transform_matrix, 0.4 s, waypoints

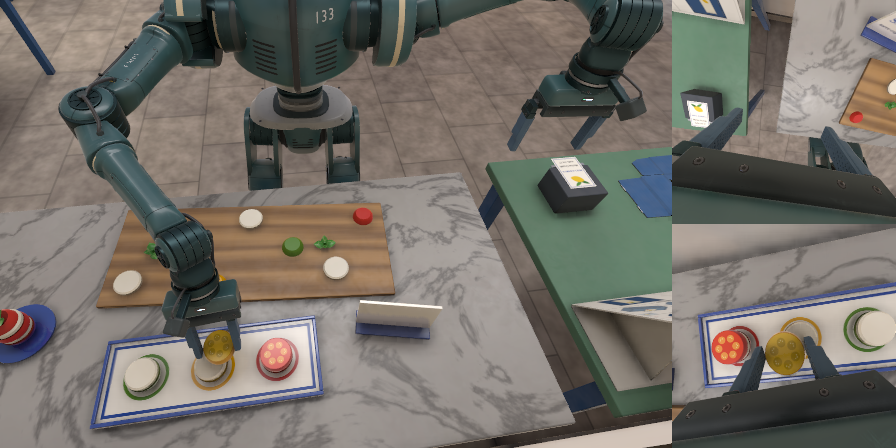R 667 -149 942, 42 7 -91, 15 -99 -1, 55. L 400 448 1149, 0 0 -100, 0 -100 0, 110. Base. Camera 870 27 1585, -57 6 -82, 6 100 3
right matrix: 0.895 0.155 0.419 0.667 0.138 -0.988 0.071 -0.149 0.425 -0.005 -0.905 0.942; gripper: 0.055
left matrix: 1.000 0.000 0.000 0.400 0.000 -1.000 0.000 0.448 0.000 0.000 -1.000 1.149; gripper: 0.110
base: 0.000 0.000 0.000

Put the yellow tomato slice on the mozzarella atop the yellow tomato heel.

right matrix: 0.896 0.162 0.414 0.681 0.145 -0.987 0.072 -0.165 0.420 -0.005 -0.908 0.932; gripper: 0.054
left matrix: 1.000 0.000 0.000 0.399 0.000 -1.000 0.000 0.449 0.000 0.000 -1.000 1.149
